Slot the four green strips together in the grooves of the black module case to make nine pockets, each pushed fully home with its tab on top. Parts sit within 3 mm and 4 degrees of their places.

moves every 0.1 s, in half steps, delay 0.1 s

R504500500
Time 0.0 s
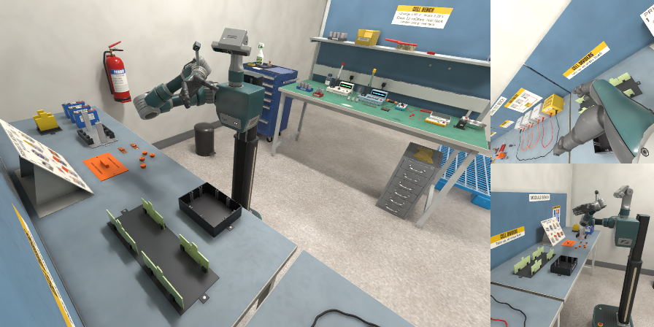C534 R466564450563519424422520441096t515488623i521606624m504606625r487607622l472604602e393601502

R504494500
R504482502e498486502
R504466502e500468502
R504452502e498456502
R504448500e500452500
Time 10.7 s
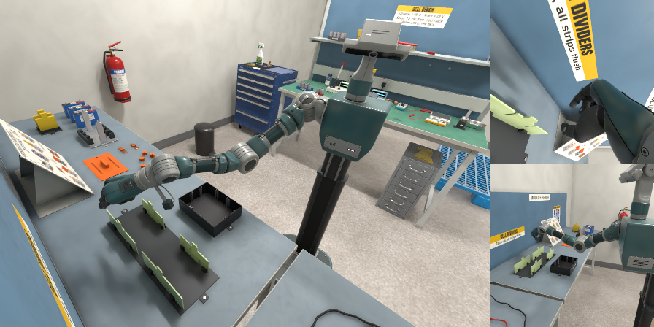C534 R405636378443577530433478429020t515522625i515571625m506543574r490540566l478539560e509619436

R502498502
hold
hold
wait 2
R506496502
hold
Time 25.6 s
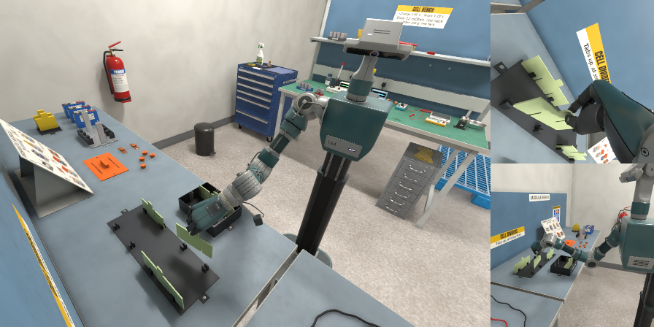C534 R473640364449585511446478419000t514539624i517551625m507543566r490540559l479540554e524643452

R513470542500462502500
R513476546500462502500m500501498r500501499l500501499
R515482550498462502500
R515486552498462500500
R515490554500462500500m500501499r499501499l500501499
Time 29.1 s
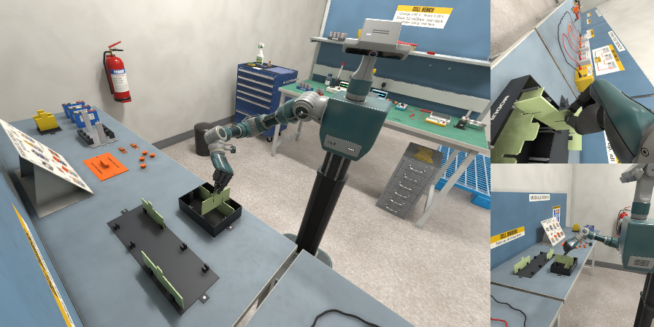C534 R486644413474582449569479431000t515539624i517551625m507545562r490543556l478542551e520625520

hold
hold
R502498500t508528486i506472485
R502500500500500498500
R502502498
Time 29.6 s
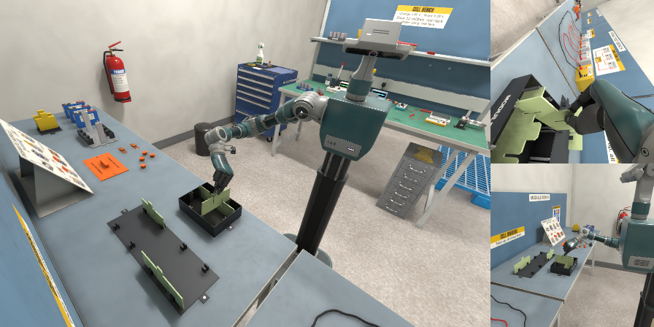C534 R486644413474582449569478431000t515539624i517551625m507545562r490543556l478542551e520625520

R500504498502500498500
R500506496504500496500
R500510496506500496500
R500512496506500496500
R498512496504500496500
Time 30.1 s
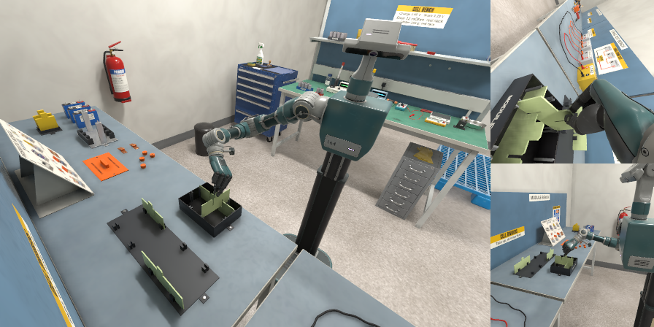C534 R486647412477585452568479430000t515540624i517551625m507545562r490543556l478542551e518625519

R500514498
R502518500502500498500
R504522500502500500500
R504524500
R504526500
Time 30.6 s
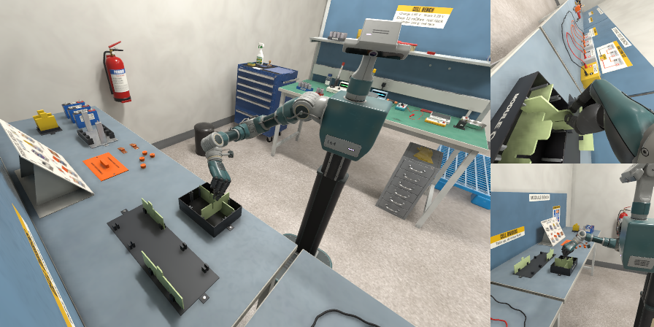C534 R485652411479586453568479430000t515540624i517551625m507545562r490543556l478542551e518626518

R502526502
R502520502
R504512500
R504506500
hold
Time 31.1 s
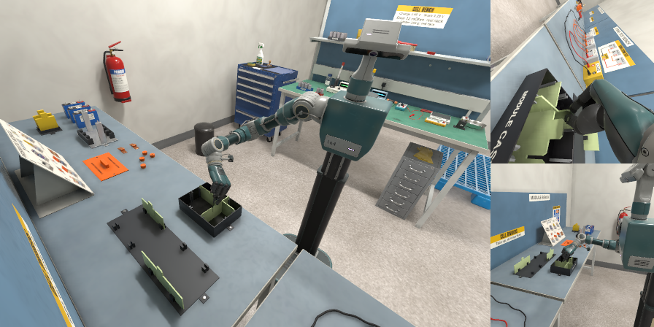C534 R485657411478585453568479430000t515540624i517551625m507545562r490543556l478542551e520628517

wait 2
R502502500t504515494i502485494
R502500500t500499500i500499500
Ri500501500
Rt500499500i500501500
Rt501499500i500502500
R502498500t501498500i500502500
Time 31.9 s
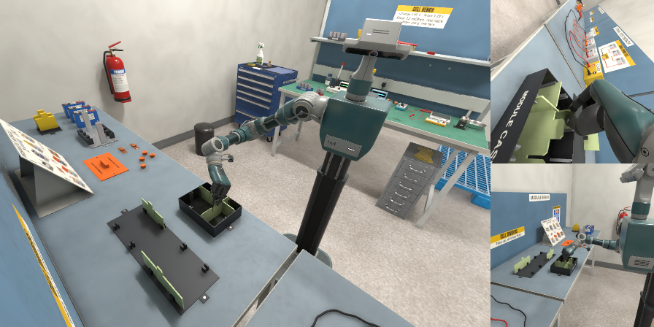C534 R485657411479586453568479430000t514537624i516554626m507545562r490543556l478542551e520628517

R502488500t501491500i499511499m500499504r500500503l501498502
R502474500t500488500i498513499r500499504l500499502
R496458498500508494500t500492501i499510500m500499507r500498507l500499504
R488450496500516486500t500497500m500500504l500499503
R474458496502522478500r500501503l501497504e480482496
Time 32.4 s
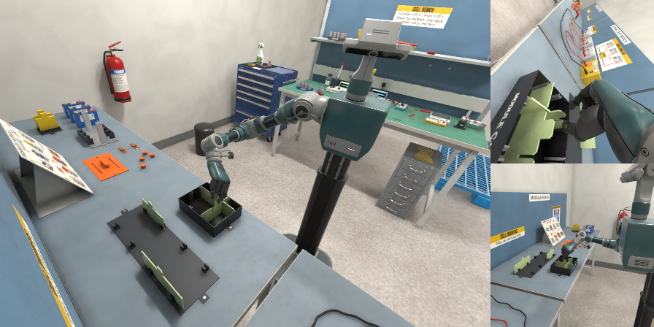C534 R484650411480587454563476426014t515526624i515566626m507544569r490541563l478540555e517626517

R464472495502526476500t500501500m500500502r500500502l501498503e480484492
R458484493502528476500r500500502l501499503
R458490493502528476500m500500502
R458492495502528476500m500500502r500499501
R458496495500528476500m500500502r500499501l500501501
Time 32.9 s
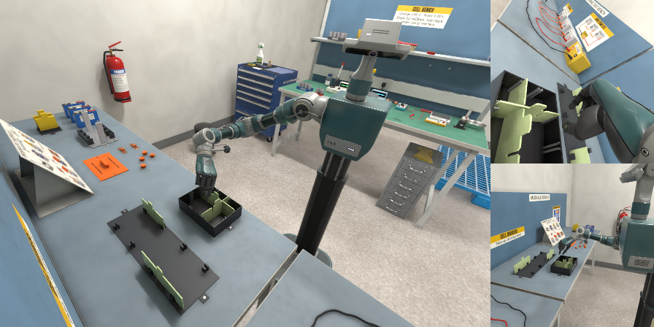C534 R473645410490591460536466413013t515527624i515567626m507544571r490541565l479538559e513623514

R456498495500528476500m499500502
R458498495502528476500m499500502
R458498495502528476500
R456498493502528476500m500500501
R456500493502528476500
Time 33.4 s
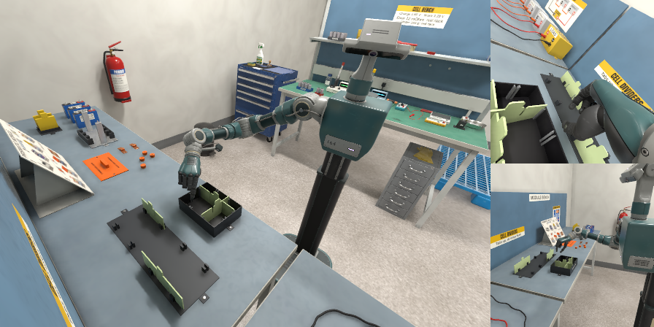C534 R461645408502592462505462408013t515527624i515567626m506543574r490540566l479539559e509622509

R456498495502528476500
R458498497502528476500
R458496495502528478500
R456498495502528478500
R456498495500528476500
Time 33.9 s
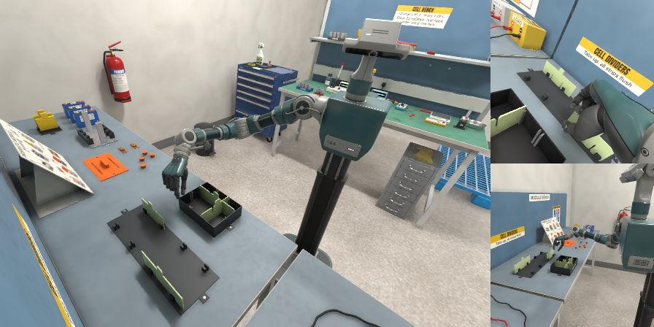C534 R448645406514591461470467411013t515527624i515567626m506543574r490540566l479539559e505620504

R456500495500528476500
R458500495502528476500
R458498495502528476500
R458498497502528476500
R458500497502528476500
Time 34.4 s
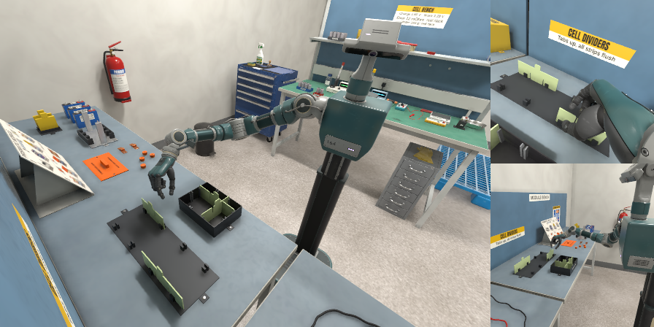C534 R437645405524587458444477420013t515527624i515567626m506543574r490540566l479539559e501618496

R458502497502528476500
R460504495502528476500
R460508495502528478500
R462516497502524480500
R466522497502520482500
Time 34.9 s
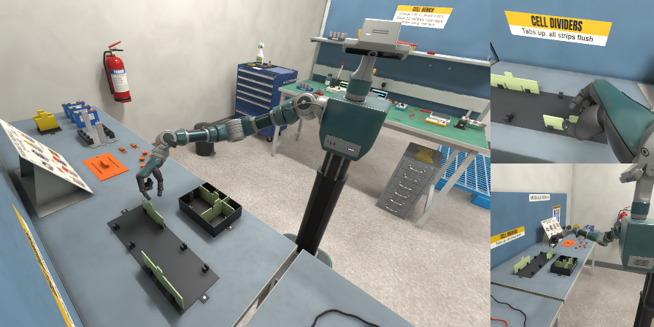C534 R425648403532582452423493437013t515527624i515567626m506543574r490540566l479539559e497616487

R480516498502512490500
R496504500
hold
hold
hold
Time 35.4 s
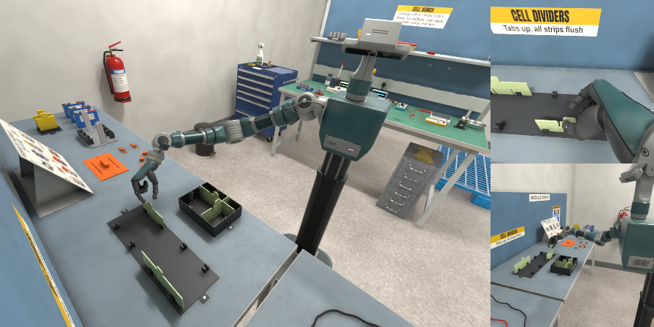C534 R422650403533580451420497441013t515527624i515567626m506543574r490540566l479539559e497616483

hold
R504510498500498498500t500505500i500494500
R506520496500498496500
R506526496t500505500i500494500
R506524500t500505500i501494500
R506518502t500504500i501494500
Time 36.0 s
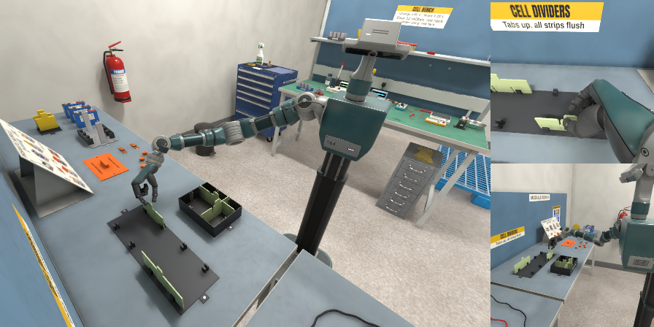C534 R422654402535580451420498440004t515533624i516560626m506543574r490540566l479539559e497617481

R504510502t500504500i501494500
R504504502502498500500t500505500i501494500
Rt500505500i500495499
R504496500500500500500t500505500
Rt501510496i502488496m500500499r500500499l500500499
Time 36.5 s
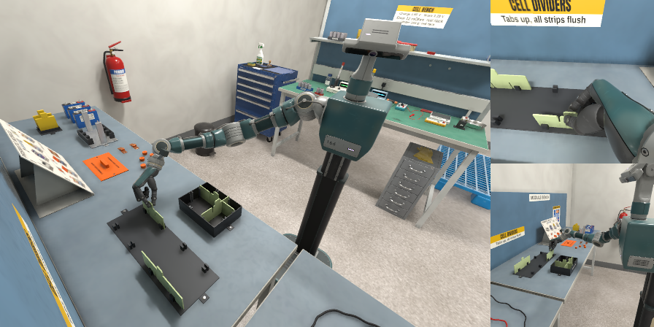C534 R423657402536580452421499439000t515538625i516553626m506543574r490540566l479539559e497617480

Rt502520491i504478490m500500497r500500497l500500497
Rt504528486i506469484l501500497
Ri506471484m500500497r500500497
Rt504528486m500500497r500500497l501501498
R504486502m500500497l500500498
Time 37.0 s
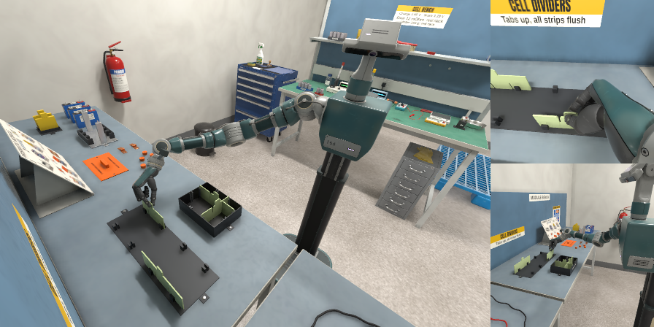C534 R423657402536580452420499439000t514540624i517551625m506543570r490540562l479539556e497617480

R504472502i506472485m500500497r500500497l500500498
R504448502500508502500m500500497l500500498e494486524
R508432504498516500500m500500497r500501497l500501498e497484542
R516432508498524500500e503486560
R522442512498532500500m500500497r500501498l500501498
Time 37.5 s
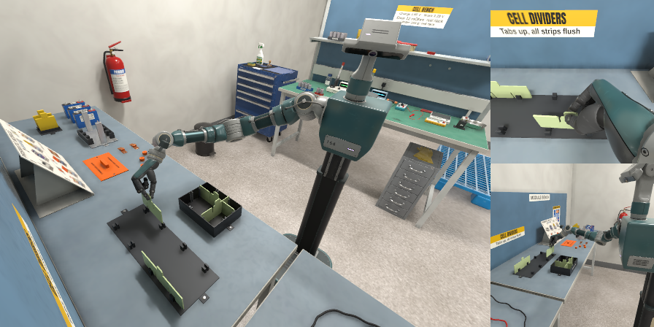C534 R424644403530580448414499448000t514540624i517551625m506544565r490540558l479540553e497614489

R530452513498538500500
R538458513496538500500
R546466515496538500500m500502499r499501499l500501499
R550474517496538500500
R552480517496538500500
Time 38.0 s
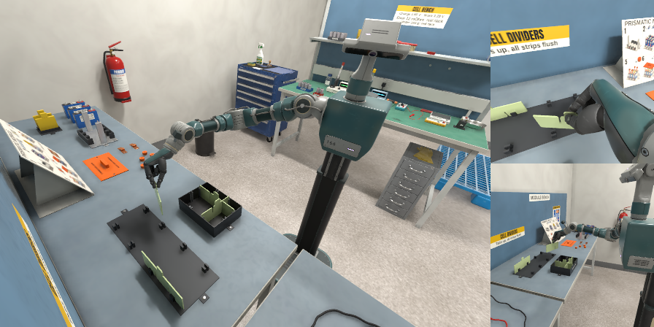C534 R434635407508579439401497484000t514540624i517551625m506545563r490542556l478542551e500608509

R554486517496536498500t505528487r500502499
R554490519496538498500
R554496519498538500500
R554498519498538500500
R554498519498538498500
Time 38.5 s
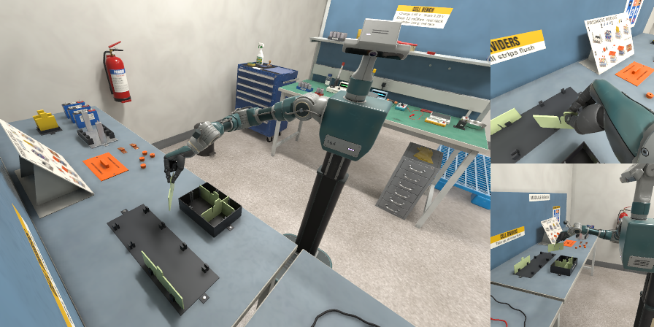C534 R445633412488577438401497515000t514540624i517551625m506546563r490543556l478542551e506614514

R552500519498538498500
R552502519498538500500
R554500519498538500500
R554500519498540500500
R554502517498540498500
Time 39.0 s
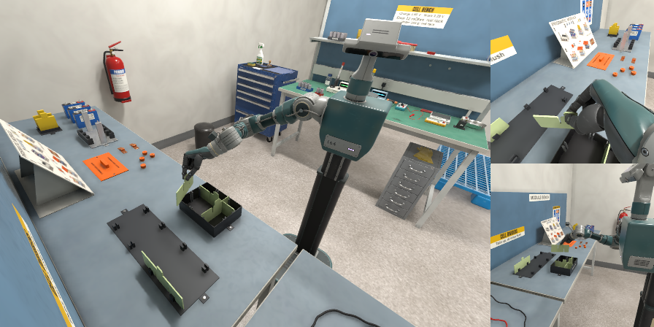C534 R458632418467576444413498549000t514540624i517551625m506546563r490543556l478542551e511624510

R554504515498538498500e507532462
R554506515498538498500
R552508517500536498500
R540510511500528498500
R528510505500516500500
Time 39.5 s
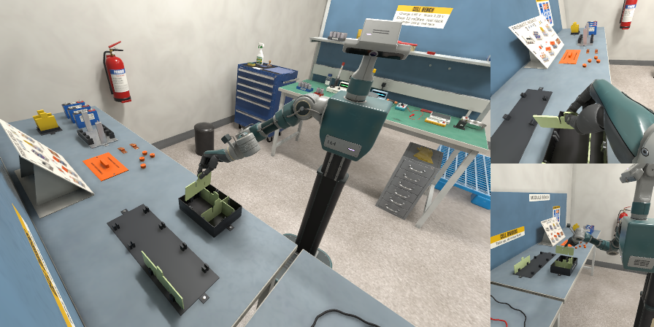C534 R470634423451575455433500574000t514540624i517551625m506546563r490543556l478542551e514633500

R520508496498508500500e537548467
R518508494498508500500e597598434
R518512506502510498500e627606420
R514510512504508500500e587562450
Rt506528486
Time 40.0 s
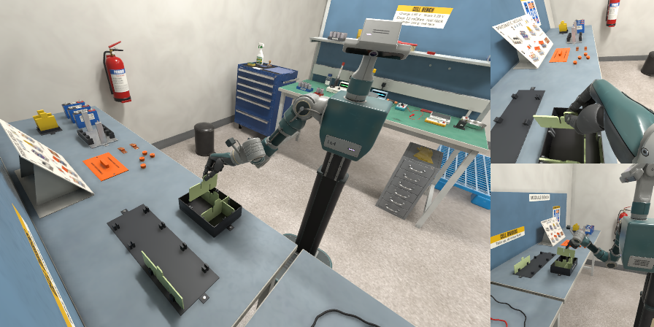C534 R474636423448575459439501579000t514540624i517551625m506546563r490543556l478542551e533651486

R500500504
hold
hold
hold
R504498498
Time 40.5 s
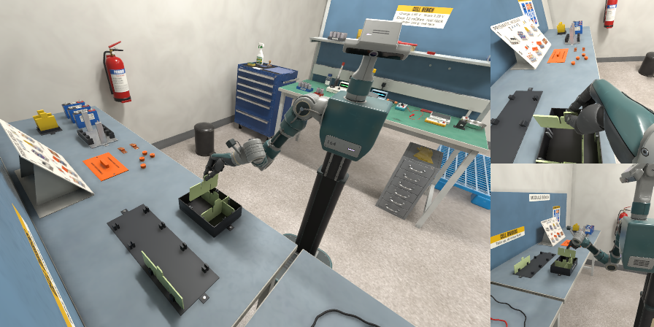C534 R473637424447575460439500579000t515540624i517551625m506546563r490543556l478542551e534651486

R504498498
hold
hold
R502502504498502498500e510504498
R502508508498504498500e522510496
R502512508498504498500e528514495
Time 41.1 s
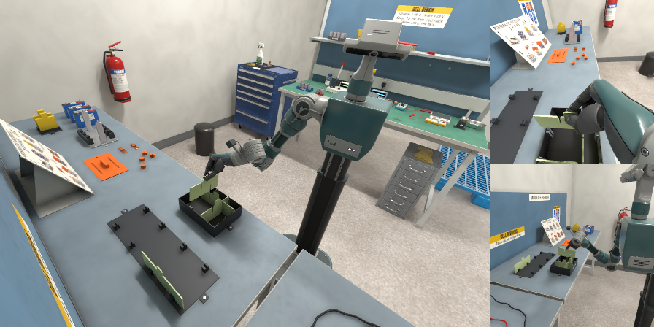C534 R473637424448575459440501580000t515540624i517551625m506546563r490543556l478542551e536652485

R502512508e526514496
R502514504498502500500e526512498
R502516502e526510498
R504514500e526510496
R504512500e524510496
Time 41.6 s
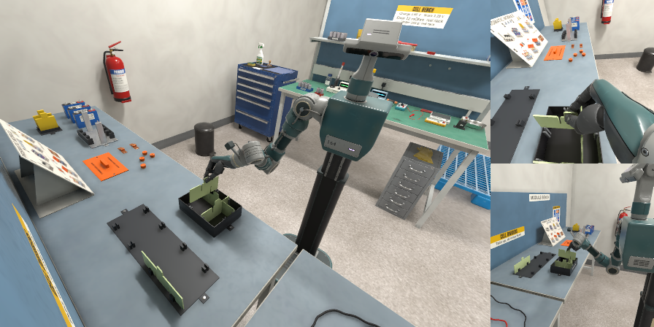C534 R473641425447575459442503581000t515540624i517551625m506546563r490543556l478542551e543655484

R504512500e518506500
R502512500
R502512502
R504508502
hold
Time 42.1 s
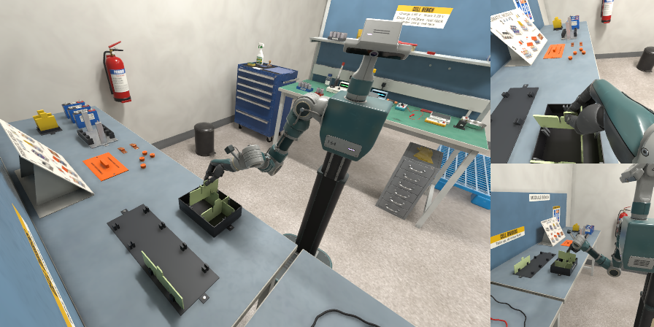C534 R473645425447575460442503581000t515540624i517551625m506546563r490543556l478542551e546656484

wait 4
R502498502
hold
hold
hold
R502502500500498500500
R502504500
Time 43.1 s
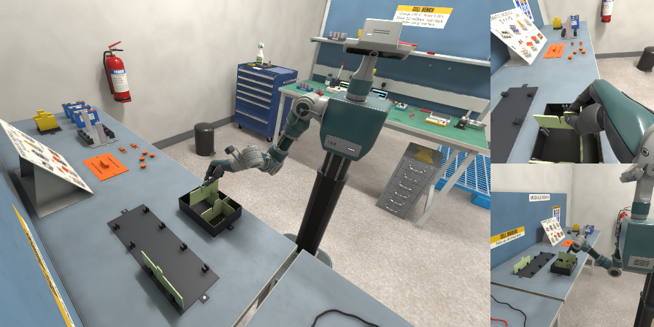C534 R473645425447575459441503581000t515540624i517551625m506546563r490543556l478542551e546656485

R502504498502498498500
R500504498504500496500
R500506496506500496500
R498510496506500496500
R498510496504500496500
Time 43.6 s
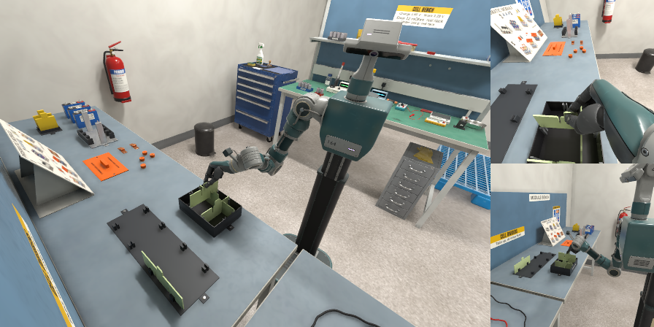C534 R472647425450578462441502580000t515540624i517551625m506546563r490543556l478542551e545656483

R500512496504500498500
R502516498504500498500
R502518500
R502522500
R504524502
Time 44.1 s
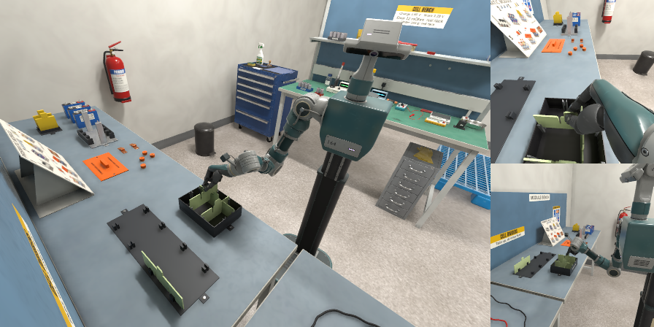C534 R472652424452580464441501581000t515540624i517551625m506546563r490543556l478542551e546656483

R504526500
R504524500t507528486e506500512
R502520500
R502514502
hold
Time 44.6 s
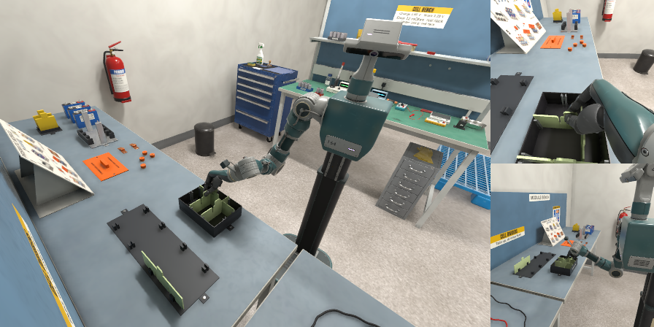C534 R472658424451579463441501581000t516540624i517551625m506546563r490543556l478542551e549657486

hold
hold
hold
Rt503515495i503485494
R502502500t500501500i500499500
Rt499499500i498501500
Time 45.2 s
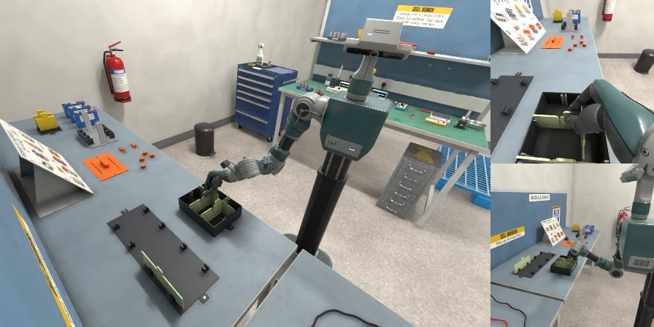C534 R472658424451579463441501581000t517540624i520552626m506546563r490543556l478542551e549657486

Rt499499499i497501499
Rt500498499i499502499
R502498500t500499499i499505500
R504486500t500493500i498515500m500499504r500498504l500499503
R504472498502498500500t499488500i497519498m500499506
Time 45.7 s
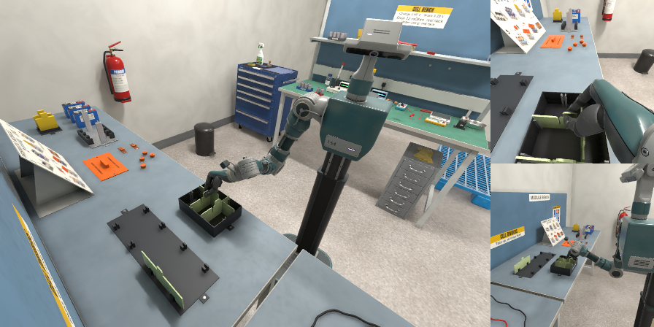C534 R472657424452580464441501581001t516534624i516556627m506545564r490543557l478542551e548657485

R500454488510492502500t499491501i498515499m500499504r500498507l501498506
R496444476518484502500t500497500i500504499m500498505l501499503e448486479
R491454460524480502500t500501500m500499504r500500504l501498503e440482473
R489472446526476502500i500497500m500499504r500500502l501499503e443480469
R489486440528474501500r500500502
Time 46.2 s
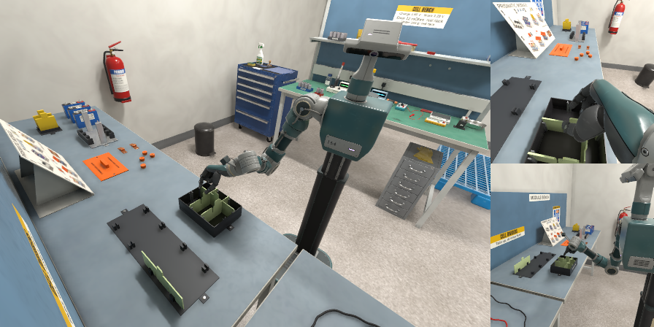C534 R470647418455584469431490572014t515527624i515567625m506543571r490541564l479539557e536653479

R489492438530472501500m500500502r500500502
R487494438530474503500l500500501
R487496438528474503500m500501502
R489498438528474501500
R489498438528472501500e465476467
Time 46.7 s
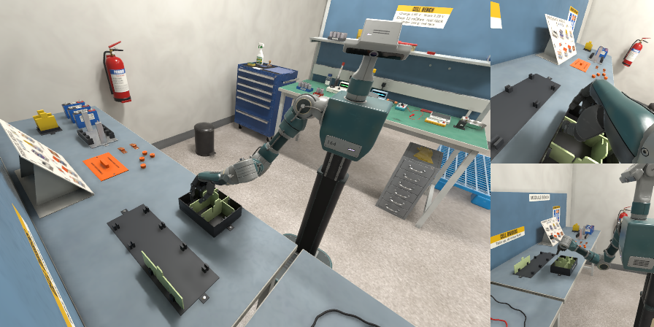C534 R466646402460590483417472548013t515527624i515567625m506543574r490541566l479539559e527648469

R489498436528472501500e467474467
R489498438528474501500e471474463
R491498438528474503500
R491498438528472503500
R489498436528472501500
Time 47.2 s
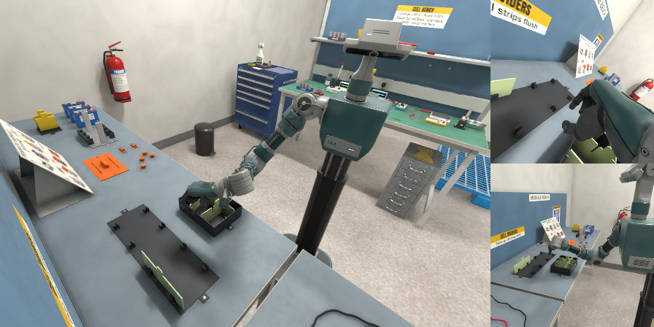C534 R463646385460592498409461517013t515527624i515567625m506543574r490541566l479539559e519641458

R489498438528474501500
R489498438528474501500
R491498438528474501500
R491498438528474501500
R489500438528472503500
